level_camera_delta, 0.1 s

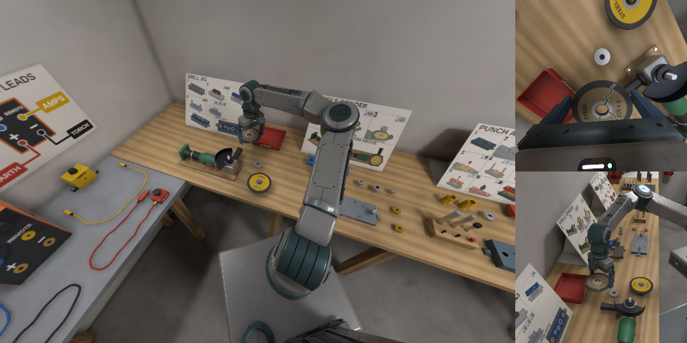R -29 556 653, -1 100 -1, -82 -1 -57, 109. Camera 699, 0 79 62, 100 0 0

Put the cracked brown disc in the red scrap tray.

R541504552501535499491
